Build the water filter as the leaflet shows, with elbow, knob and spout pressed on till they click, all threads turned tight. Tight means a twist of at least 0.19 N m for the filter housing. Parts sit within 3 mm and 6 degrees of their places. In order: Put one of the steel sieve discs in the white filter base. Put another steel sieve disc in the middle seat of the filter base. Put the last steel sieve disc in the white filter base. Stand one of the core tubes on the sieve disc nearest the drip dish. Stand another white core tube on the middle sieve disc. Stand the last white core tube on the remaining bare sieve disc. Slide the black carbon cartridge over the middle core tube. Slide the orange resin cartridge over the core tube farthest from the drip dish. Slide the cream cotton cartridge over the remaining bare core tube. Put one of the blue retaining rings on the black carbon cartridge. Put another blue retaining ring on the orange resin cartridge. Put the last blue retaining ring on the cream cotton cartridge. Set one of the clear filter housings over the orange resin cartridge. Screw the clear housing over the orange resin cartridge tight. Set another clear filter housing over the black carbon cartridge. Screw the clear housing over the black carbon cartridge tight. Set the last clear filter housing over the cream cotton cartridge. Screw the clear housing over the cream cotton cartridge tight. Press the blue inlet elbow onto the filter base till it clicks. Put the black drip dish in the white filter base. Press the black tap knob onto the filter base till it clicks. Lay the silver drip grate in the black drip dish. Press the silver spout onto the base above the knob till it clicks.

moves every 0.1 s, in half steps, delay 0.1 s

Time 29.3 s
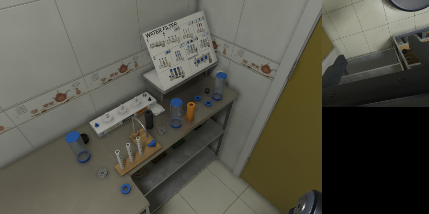C545 R564645275499600500422499437110e518558211

hold
R497492496
R493478491
R483476476
R469484456
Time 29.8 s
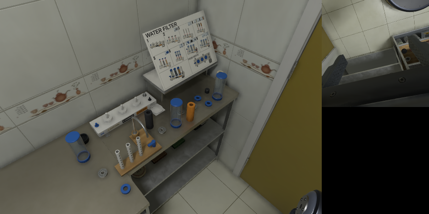C545 R562641273499600500422499437110e516557208

R465500453
R476516467
R488520482
R495514493
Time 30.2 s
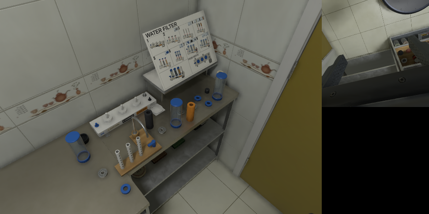C545 R556644265499600500422499437110e511556201

R498508498
hold
hold
hold
R500494500
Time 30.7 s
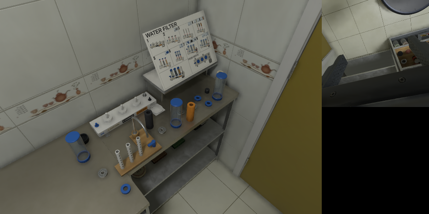C545 R556645265499600500422499437110e511556202

R500484500e500484500
R500470500e500468500
R500458500e500460500
R500448500e498460498
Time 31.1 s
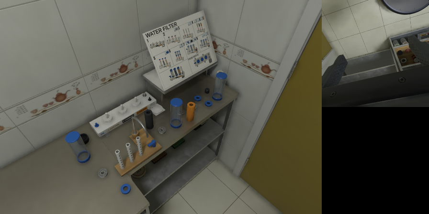C545 R556638265499600500422499437110e511551201

R498452500e498460498
R498460500e500460500
R500464500e500460502
R500460500e500460500
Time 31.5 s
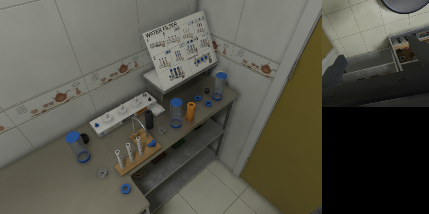C545 R556629265499600500422499437110e511542201

R500458500e500460500
R500460500e500460500
R500460500e500460500
R500466500e502460502
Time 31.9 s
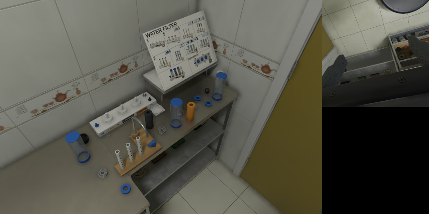C545 R556620265499600500422499437110e511533201

R500478500e503464504
R498492500
hold
hold
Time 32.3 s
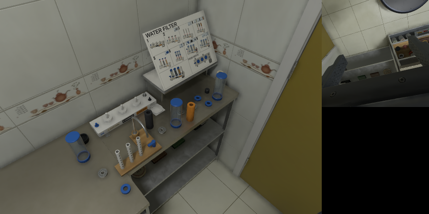C545 R556617265499600499422499437110e511528202

hold
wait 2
B501496501
B502491503
B504485505
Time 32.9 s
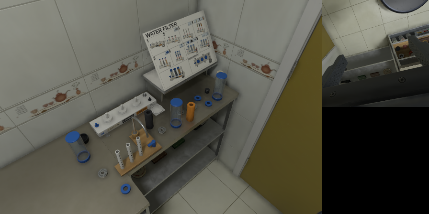C545 R556617266499600500422499437110e512529203

B505479506
B507473508
R502500502 B508468510
B509463511
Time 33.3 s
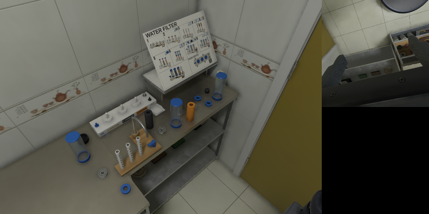C545 R561617275499600500424499435110e518529212

B511458513
B512454514
B513450515
B514446517
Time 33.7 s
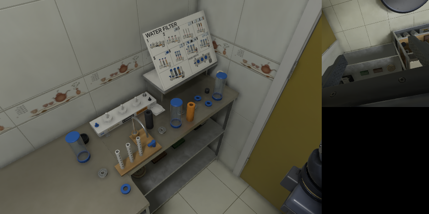C545 R568617290499600500426499433110e526529224

B515441518
B516439519
B517436520
B518434521
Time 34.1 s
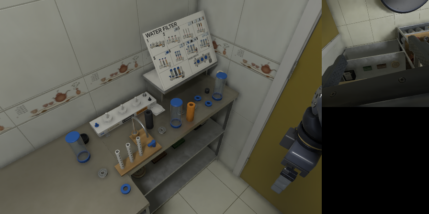C545 R578617317499600500430499428110e543529252

B518432521
B518431521
B518430521
B519429522
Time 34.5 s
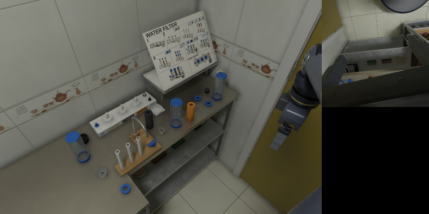C545 R587617347499600500435499424110e556529279

B519430522
B518431521
B518432521
B517433521
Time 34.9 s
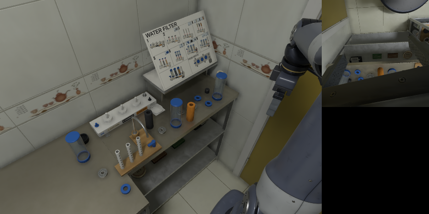C545 R594617374499600499439499420110e565529301

B517433521
B517436519
B516441518
B515444517
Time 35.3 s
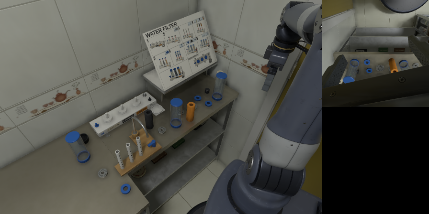C545 R600617406499600499445499416110e577529335

B513447517
B512451515
B512455514
B511460512
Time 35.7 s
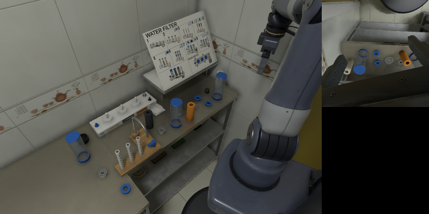C545 R603617429499600499449499414110e583529356

B509465511
B507470509
B506476507
B505481506
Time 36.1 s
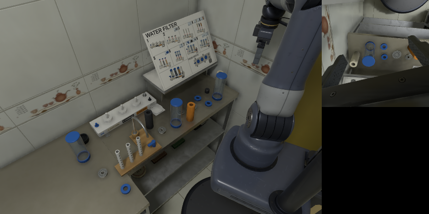C545 R604617444499600499452499412110e586529369

B503487504
B502493502
hold
hold
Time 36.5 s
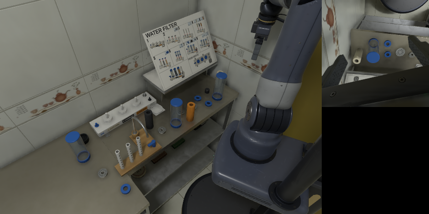C545 R604617449499600499453499412110e587529373

hold
hold
hold
R489490505500502500500
R477486509500504500500
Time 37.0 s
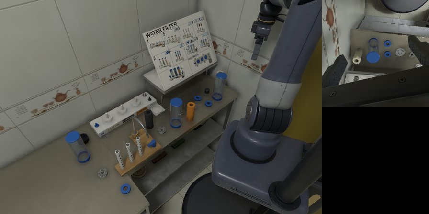C545 R604617449499600499453499412110e587529372

R449504518500506498500
R426530525498508498460
R412552526498510498460
R411562523500510498460
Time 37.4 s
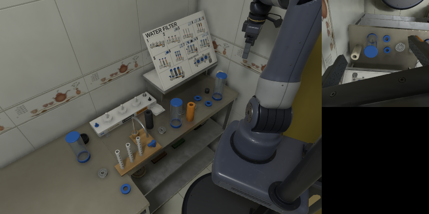C545 R591620453501600498448499415104e585529378

R415566516500510500467
R416572512498512500500
R416574508498512498500
R417574504500510498500
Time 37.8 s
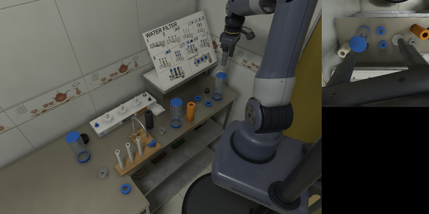C545 R575633457503600497442499419072e582531387

R419576500500510500500
R422576497498510500500
R422576495498510500500
R425576491500510500500
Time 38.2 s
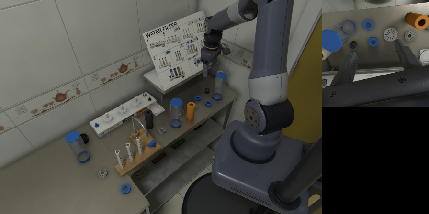C545 R555652457505600496435500424066e571538402

R427578485500510500500
R428582481498510500500
R430582479498510500500
R434582476498512500500
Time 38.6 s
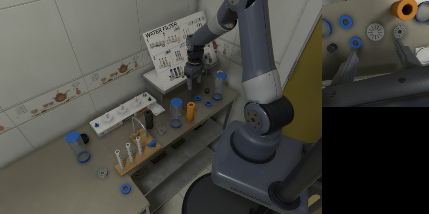C545 R539669454506600494429500429066e558547411

R441584473498512500500
R449582472498510500500
R464568478500508500500
R480550485500504500500
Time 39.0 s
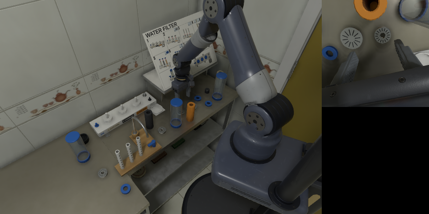C545 R526688449506599492423500436066e546558418

R491532491500502500500
R499518494500502500500
R502508498
hold
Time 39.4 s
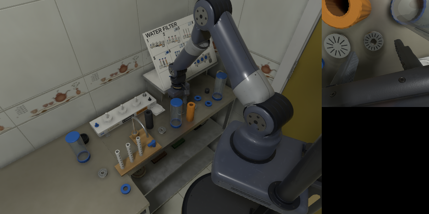C545 R524694447507599492422500437066e544561420

hold
hold
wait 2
R502496498
hold
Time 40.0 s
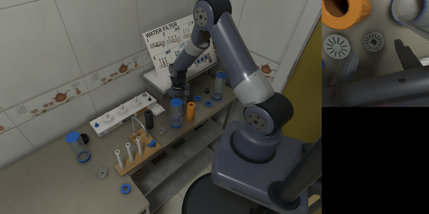C545 R524694447507599492422500437066e544561420

hold
hold
R504512498
R508528499
R508538499
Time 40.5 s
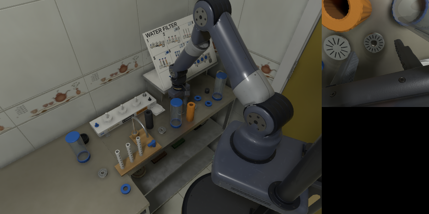C545 R525696447507599492422500437066e543562420

R506542499
R504536498
R504524498
R502510498
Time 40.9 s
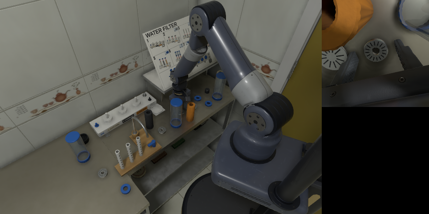C545 R526705447507599492422500437066e541569425

hold
R500500498500500500464
hold
hold
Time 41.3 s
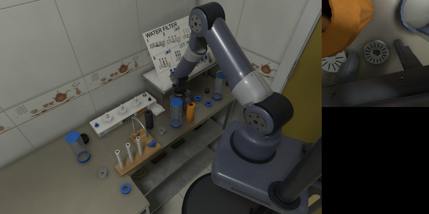C545 R526705446507599492422500437058e541569425

R502500500
hold
hold
R502498500
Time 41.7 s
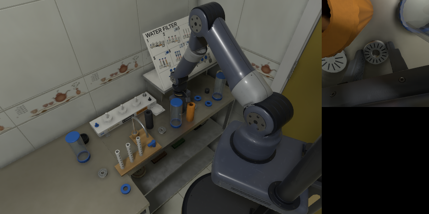C545 R526705447506599492422500437040e541569425

R504484500
R506468501
R510450503502502502500
R513440506502504502500
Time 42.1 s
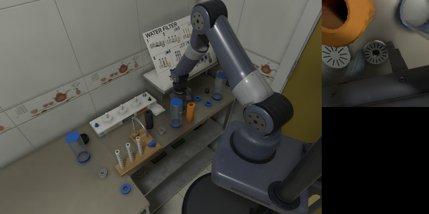C545 R527699447506600493422500438040e544564422

R515432506502504502500
R510432503
R484432498500502500500
R457432493
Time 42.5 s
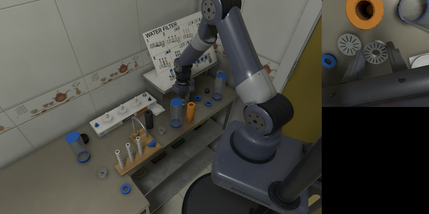C545 R529686448505600493421500439040e549556418

R437430488
R431432486
R431440486498500500500
R433458486
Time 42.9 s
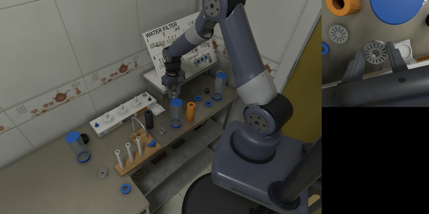C545 R513670445505600493420500439040e547549407

R423480487498498498500
R413500485
R408512493498496500500
R409520505
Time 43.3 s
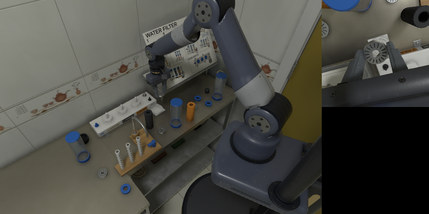C545 R495668443507599492421501438040e537554406

R411528523500496502500
R415532538
R420534547
R430532548502500502500
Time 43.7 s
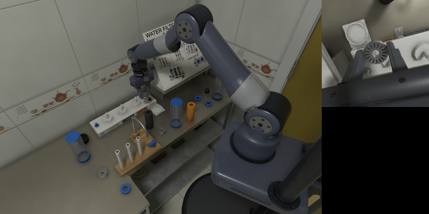C545 R475675451507599492423500437040e525570411

R445528540
R462520528
R478514517
R489508511
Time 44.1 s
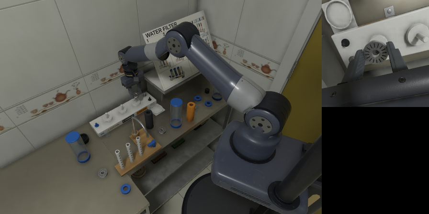C545 R466680457506599492423500437040e521581415

R495504505500502500500
R500502504
hold
hold
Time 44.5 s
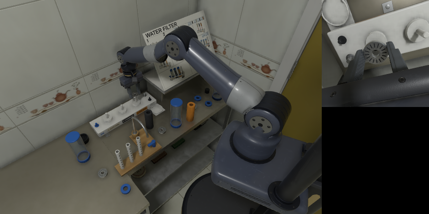C545 R465681458506599492422500437040e519585416

R502498498
hold
R502500498
R502508498
R502518498
R502522498
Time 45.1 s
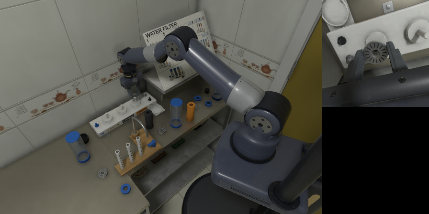C545 R465683458507599492422500437040e519585416

R502522498
R502528498
R502534498
R502530498
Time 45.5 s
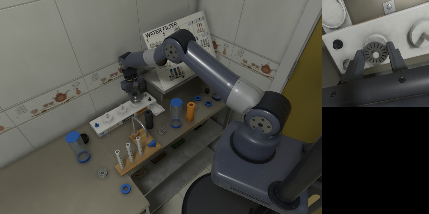C545 R465690458507599492422500437040e518589417

R502520498
hold
hold
hold
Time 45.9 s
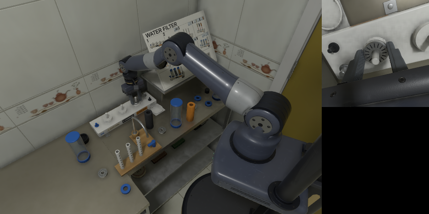C545 R465693458506599492422500437040e518591417

R502498498500500500511
hold
hold
R500500500
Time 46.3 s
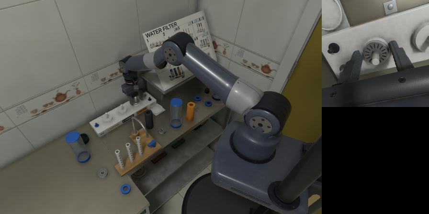C545 R465693458506599492422500437051e518591417

R500488502
R500470502502502502500
R504442497505506505500
R512418485509512507500
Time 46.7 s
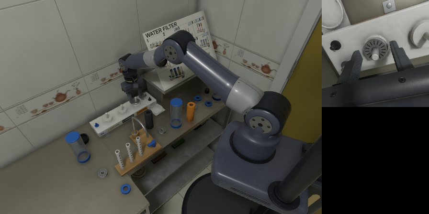C545 R465686458505600494421500439051e519585416

R522412468511516509515
R539426446513516510500
R551446430515518508500
R558466420515518508500
